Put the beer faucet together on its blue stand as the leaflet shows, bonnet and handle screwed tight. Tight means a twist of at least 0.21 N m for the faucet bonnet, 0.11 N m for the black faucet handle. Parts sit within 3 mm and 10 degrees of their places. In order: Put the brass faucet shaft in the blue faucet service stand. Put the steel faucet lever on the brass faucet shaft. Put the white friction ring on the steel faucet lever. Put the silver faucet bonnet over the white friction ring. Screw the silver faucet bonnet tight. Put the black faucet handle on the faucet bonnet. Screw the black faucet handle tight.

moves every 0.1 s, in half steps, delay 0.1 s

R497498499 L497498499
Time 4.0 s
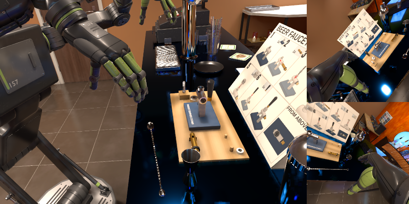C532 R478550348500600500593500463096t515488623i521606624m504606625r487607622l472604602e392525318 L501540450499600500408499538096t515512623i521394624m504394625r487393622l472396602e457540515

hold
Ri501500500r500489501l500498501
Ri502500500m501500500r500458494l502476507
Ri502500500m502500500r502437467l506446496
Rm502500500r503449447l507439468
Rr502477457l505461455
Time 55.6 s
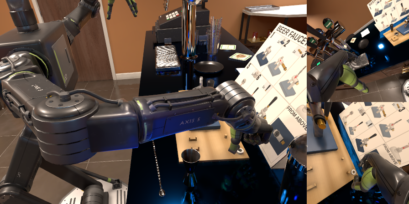C532 R553606356500600500579500561019t517524606i517571607m506544574r490540566l478539560e465548313 L464540499499600499401499487096t515512623i521394624m504394625r487393622l472396602e415534555

R497520503
R499522503
R499518503
R498516501
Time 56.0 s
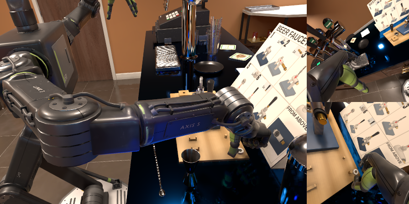C532 R553610357500600500579500561019t517524606i517571607m506544574r490540566l478539560e465550314 L464540499499600499401499487096t515512623i521394624m504394625r487393622l472396602e415534555

R498514501
R498510501
R498508501
hold
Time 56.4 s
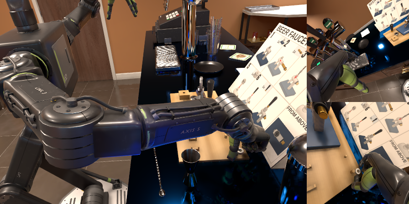C532 R553613357500600500579500561019t517524606i517571607m506544574r490540566l478539560e466551314 L464540499499600499401499487096t515512623i521394624m504394625r487393622l472396602e415534555

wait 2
Rt501505500i500496501
hold
Ri500495500
R496500500i501495500
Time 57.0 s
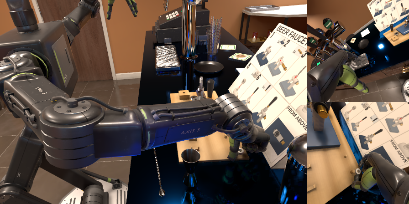C532 R553614357500600500579500561014t517527606i517568608m506544574r490540566l478539560e466551314 L464540499499600499401499487096t515512623i521394624m504394625r487393622l472396602e415534555

Rt500501500i501495500
Rt500497500i501495500
Rt499496500i500495500
Ri500495500
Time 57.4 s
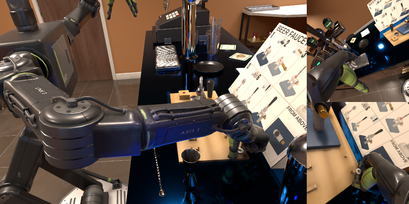C532 R553614357500600500579500561010t518528606i518563608m506544574r490540566l478539560e466551314 L464540499499600499401499487096t515512623i521394624m504394625r487393622l472396602e415534555

Ri500495500
Ri500495500
Ri500495500
Ri500495500
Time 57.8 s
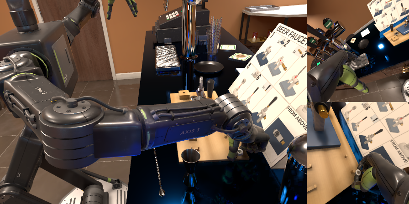C532 R553614357500600500579500561011t517525606i518558608m506543574r490540566l478539560e466551314 L464540499499600499401499487096t515512623i521394624m504394625r487393622l472396602e415534555

Rt500502499i500499499
Rt501505499i501498498m500500497r500500497l501500498
hold
Ri501496499m500500497r500500497l501500497
